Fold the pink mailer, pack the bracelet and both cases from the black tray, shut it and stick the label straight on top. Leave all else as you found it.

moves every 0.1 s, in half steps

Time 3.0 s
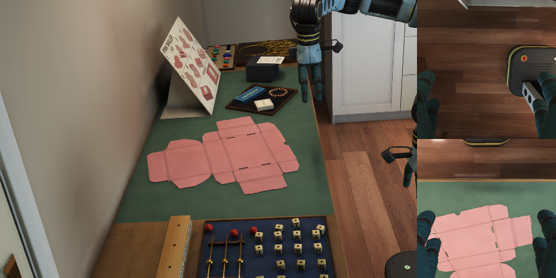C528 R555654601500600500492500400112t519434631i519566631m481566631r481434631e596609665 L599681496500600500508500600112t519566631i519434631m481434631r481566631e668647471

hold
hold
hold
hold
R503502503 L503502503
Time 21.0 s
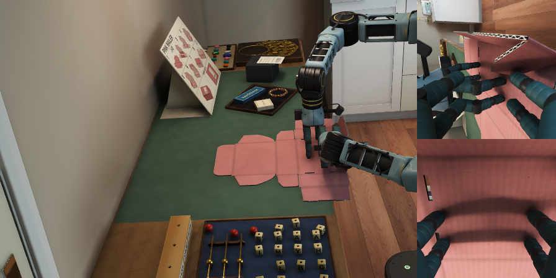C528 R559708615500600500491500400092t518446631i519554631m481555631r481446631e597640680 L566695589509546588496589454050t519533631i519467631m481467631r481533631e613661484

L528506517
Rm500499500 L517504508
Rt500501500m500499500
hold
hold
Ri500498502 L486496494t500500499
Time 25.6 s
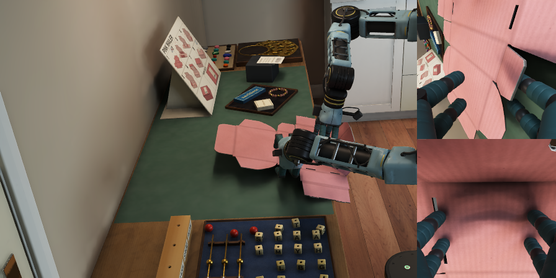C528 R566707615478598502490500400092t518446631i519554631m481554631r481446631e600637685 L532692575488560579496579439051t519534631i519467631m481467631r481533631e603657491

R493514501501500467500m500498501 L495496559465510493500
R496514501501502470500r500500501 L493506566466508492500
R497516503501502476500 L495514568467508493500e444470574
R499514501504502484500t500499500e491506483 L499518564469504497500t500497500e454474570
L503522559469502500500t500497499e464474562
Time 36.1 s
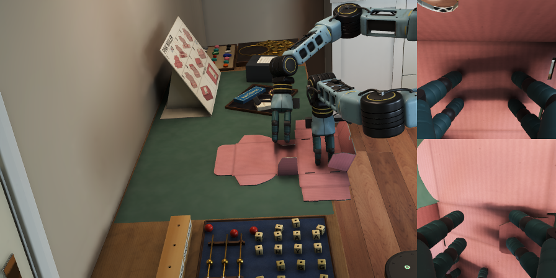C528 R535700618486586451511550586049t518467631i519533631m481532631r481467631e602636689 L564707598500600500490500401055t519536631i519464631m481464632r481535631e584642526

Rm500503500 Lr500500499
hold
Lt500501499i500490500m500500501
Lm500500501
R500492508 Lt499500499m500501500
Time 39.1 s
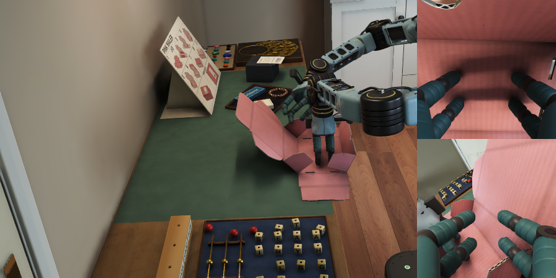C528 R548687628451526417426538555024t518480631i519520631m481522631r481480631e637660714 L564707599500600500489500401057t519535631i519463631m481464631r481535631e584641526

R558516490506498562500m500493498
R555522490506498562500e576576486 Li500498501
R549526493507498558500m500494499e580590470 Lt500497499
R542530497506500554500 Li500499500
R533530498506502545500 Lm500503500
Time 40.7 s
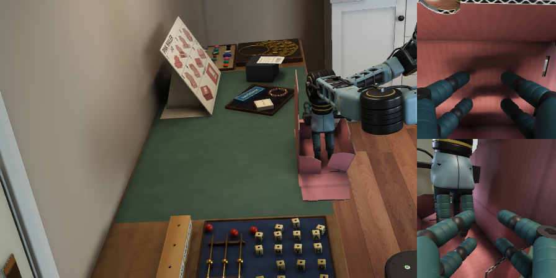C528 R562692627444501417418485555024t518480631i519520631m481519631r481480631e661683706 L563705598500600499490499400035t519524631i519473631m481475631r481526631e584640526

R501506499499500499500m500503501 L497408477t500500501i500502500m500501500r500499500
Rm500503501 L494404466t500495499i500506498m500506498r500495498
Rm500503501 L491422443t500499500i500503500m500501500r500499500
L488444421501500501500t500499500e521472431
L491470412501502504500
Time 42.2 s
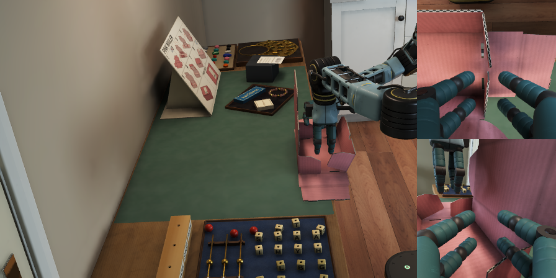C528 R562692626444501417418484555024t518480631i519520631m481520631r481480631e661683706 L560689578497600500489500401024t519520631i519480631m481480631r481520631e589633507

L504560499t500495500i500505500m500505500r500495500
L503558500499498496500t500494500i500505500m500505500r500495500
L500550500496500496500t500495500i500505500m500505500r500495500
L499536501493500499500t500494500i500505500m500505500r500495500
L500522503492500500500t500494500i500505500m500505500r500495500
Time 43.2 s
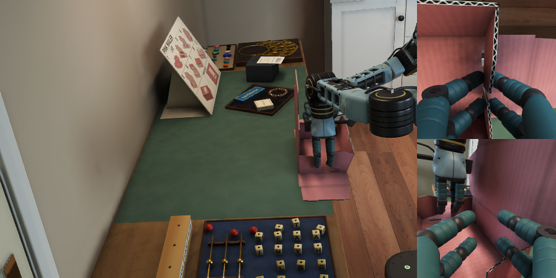C528 R562692626444501417418484555024t518480631i519520631m481520631r481480631e661683706 L560702581498599484490484402001t518507632i519490631m481493632r481509632e586637516

R497504500499500496500 L497520523477500503500t500492496i500511495m500509496r500490495e486500562
R493488499497502483500 L497526520480500503500t500489494i500517492m500513492r500484491
R484468499496504467500 L496528518483500503500t500489495i500517492m500512494r500482491
R476438493494504455500 L497532511487500501500t500489494m500510495r500482491
R470416490494506449500 L497534506492500500500m500510495
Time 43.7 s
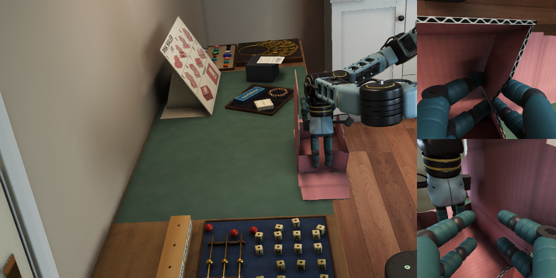C528 R559685626444509418418502557024t518480631i519520631m481520631r481480631e655674711 L560705584496595471491470405000t518506631i519492631m481500626r481513632e583637528

R463410489496506448500e418374546 L497532500496500499500m500508497
R453418490496508448500e425394524 L497528497
R448436490497508452500 L499526496
R442460493498508456500
R450480496498506467500
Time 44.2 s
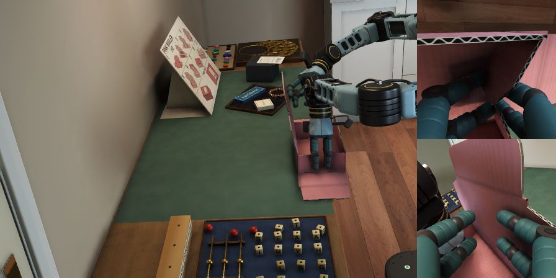C528 R549671624446527420427532560023t518480631i519519631m481520631r481480631e639653717 L560706585495595469491468406000t517507631i519492631m481503624r481515632e583638530

R466494497500502480500
R484498499i500502501
Ri500503501
hold
Ri500504501
R509506506507490504500t500491500i500515501m500509500r500491500 L500518494
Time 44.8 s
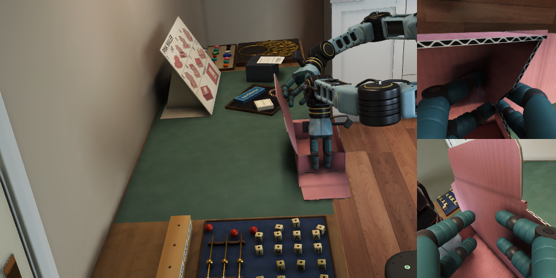C528 R547671624447530421429536561022t518480631i519518630m481520631r481480631e635653715 L559706585495595469491468406000t517506631i519492631m481503624r481515632e583638531

R531518522517466514500i500517501 L500516494
R552526538528442523500i500518501 L500514494
R564528546533426530500i500514500
R567526549535422530500i500510500 L501514496
R568524548538426527500
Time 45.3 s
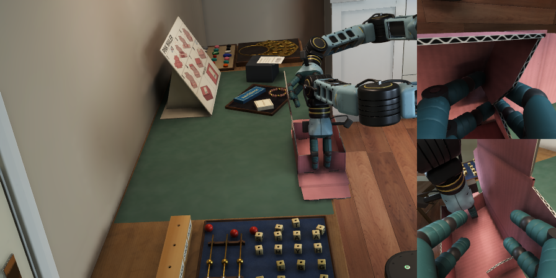C528 R558676632475541412407513533048t518471631i519536631m481529631r481471631e638655716 L559706585496595469491469406000t517506631i519492631m481503624r481515632e583638530

R577524545548438517500i500502500
R588522542559458505500i500495500
R601520538571474494500i500492500
R606518535576484488500
R606522526575490487500i500495500
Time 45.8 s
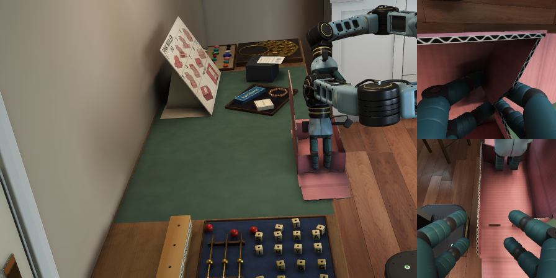C528 R578682641499575434400503505044t518471631i519532631m481529631r481471631e642648719 L559706585496595469491469406000t517506631i519492631m481503624r481515632e583638530

R600530512562492488500
R585542497545494488500
R562556488527496490500
R537562486514496491500
R514562491e494510497
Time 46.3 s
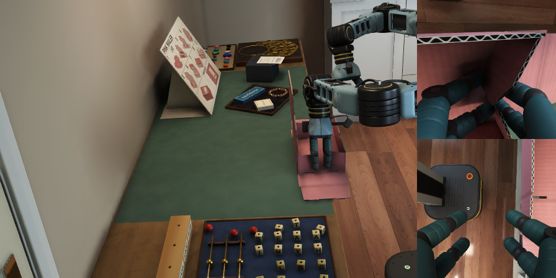C528 R595692643507592461400509503042t518471631i519530631m481529631r481471631e643648719 L559706585496595469491469406000t517506631i519492631m481503624r481515632e583638530

R496550501503500500500
R479530516501502507500
R462514524501504510500
R446506523501504513500
R436504510501506513500
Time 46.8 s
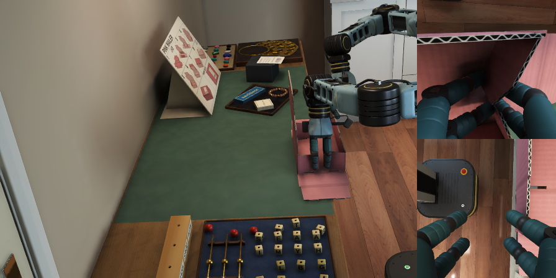C528 R589699646503592462400505504042t518471631i519529631m481529631r481471631e643648719 L559706585496595469491469406000t517506631i519492631m481503624r481515632e583638530

R434504493500504511500
R435506475
R443508458501502504500
R457508444i500503500
R476506434
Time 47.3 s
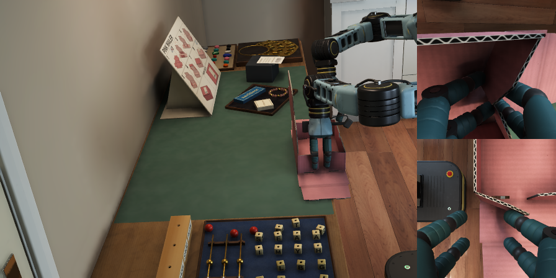C528 R576700641498593462400500506040t518471631i519527631m481529631r481471631e632653714 L559706585496595469491469406000t517506631i519492631m481503624r481515632e583638530

R494504429
R514502429
R528502438i500502500
R534500452
R531500469
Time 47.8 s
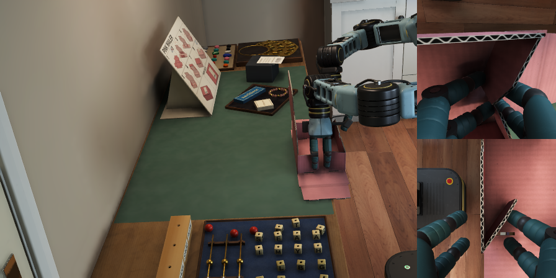C528 R578701628497593463400500507043t518471631i519530631m481529631r481471631e624657709 L559706585496595469491469406000t517506631i519492631m481503624r481515632e583638530

R520500483
hold
Ri500499501
hold
Ri500498501
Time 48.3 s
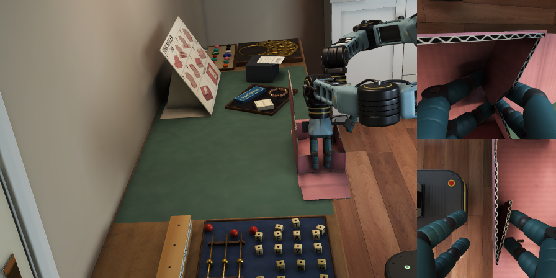C528 R581701625497593463400500507044t518471631i519531632m481529631r481471631e624657709 L559706585496595469491469406000t517506631i519492631m481503624r481515632e583638530

hold
Ri500497500
R500498497
Ri500497499
hold
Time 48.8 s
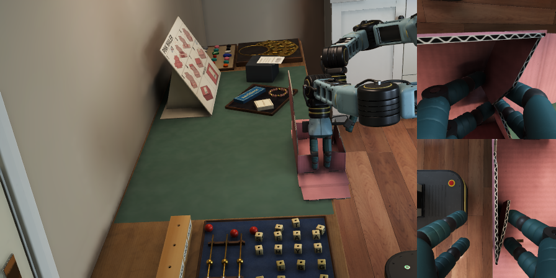C528 R581701625497593463400500507042t518471631i519529632m481529631r481471631e624657708 L559706585496595469491469406000t517506631i519492631m481503624r481515632e583638530

R500500497
hold
hold
R484500510
R469496523
R461478526i500499499e494484503
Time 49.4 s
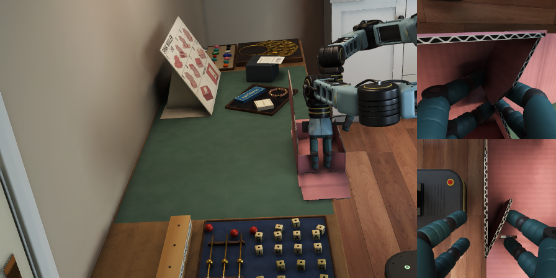C528 R577700627497593463400500507041t518471631i519528631m481529631r481471631e624657709 L559706585496595469491469405000t517506631i519492631m481503624r481515632e583638530

R465458524e492476503
R482434524
R502424530497496503500m500499500r500501500
R517438545486474517500t500505499i500492499m500491498r500509498 L501508496
R523462562475452534500t500503500i500498501m500497500r500503500 L501502496
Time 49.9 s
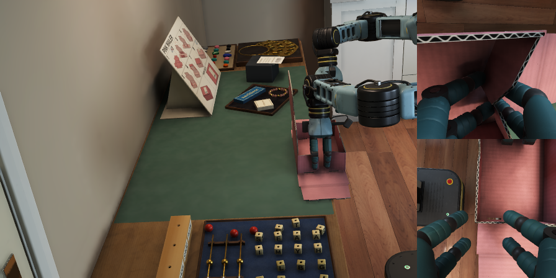C528 R575688633496591460400497502038t518472631i519527630m481527631r481473631e627651712 L559706585496595469491469405000t517506631i519492631m481503624r481515632e583638530

R524482575465434547500t500507498i500490498m500488497r500511497 L501498496
R523490579461428551500t500500501i500502501m500502501r500498501 L501498496
R520498579461430554500 L503500494
R516506581458434557500m500505501 L507500493501502499500
R512526585452440560500 L508502491
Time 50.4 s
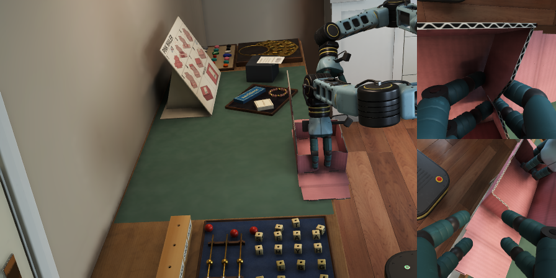C528 R580686652492570429423450460035t518474631i519525631m481525631r481475631e653644722 L560705584497595469490469405000t517506631i519492631m481502626r481514633e583638529

R509544590448446561500r500499500 L510502490
R506560593442452564500 L510504490500502500500
R505568592441456565500 L508506491
R503576576448466564500 L507510493500502500500
R502584558459478561500 L504516493t501489495i500515493m500507497r500479491
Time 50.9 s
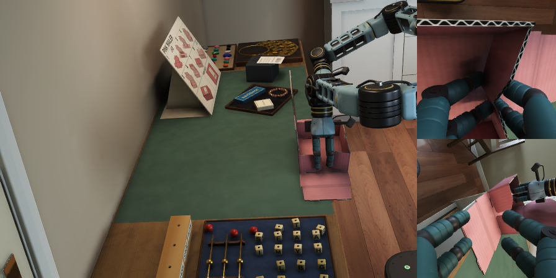C528 R581697670495535406466411469035t518474631i519526631m481526631r481474631e654648721 L561705583496595469489469406000t517506631i519492631m481502626r481514633e583638528

R503598525480500554500 L503520494
R503610497496520547500 L503524494
R501608482507532538500 L503522494
R500594480510534530500 L501522493m500504499r500478490
R500562486509524520500
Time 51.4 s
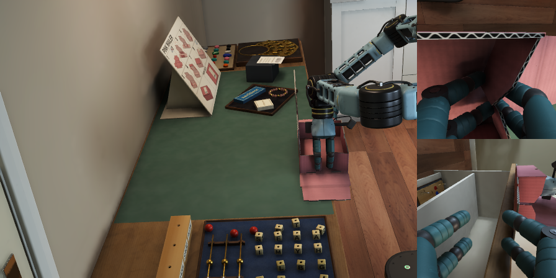C528 R581721672472524407497403476035t518474631i519526631m481526631r481474631e655660719 L561706584495595469489468406000t517506631i519492631m481503624r481514633e583638528

R499530490506514508500
hold
hold
hold
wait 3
R499496496
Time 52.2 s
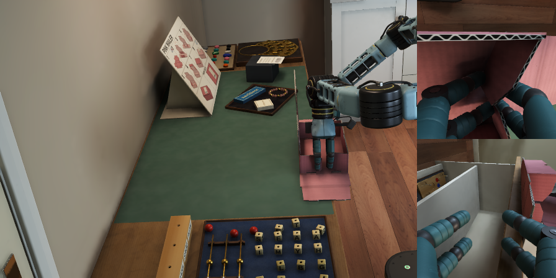C528 R581723672468525409498403474035t518474631i519526631m481526631r481474631e658662718 L561706584495595469489468406000t517506631i519492631m481503624r481514633e583639528

hold
hold
R500500497
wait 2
R500498480e507510496
R501496462e513512496
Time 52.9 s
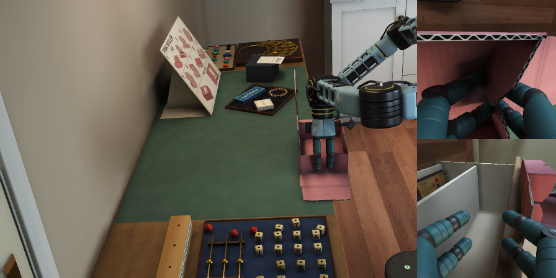C528 R581723671468525409498403474035t518474631i519526631m481526631r481474631e658662718 L561706583495595469489468406000t517506631i519492631m481503624r481514633e583638528

R504486445e517510497
R503470441500498497500e517502500
R500444455500490497500e508494503
R496422473501480496500e500484506
R493410482508470497500e484478507
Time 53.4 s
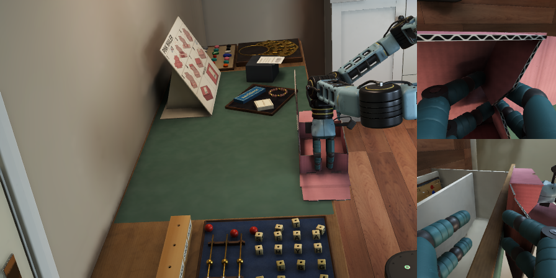C528 R581713661475526407498404473035t518474631i519525631m481526631r481474631e661662718 L561706583495595469489468406000t517506631i519492631m481503624r481514633e583638528

R489406480514464500500i500501500
R483412469518464501500
R477418461518468501500
R470426448520478500500
R460434441518492499500m500502501
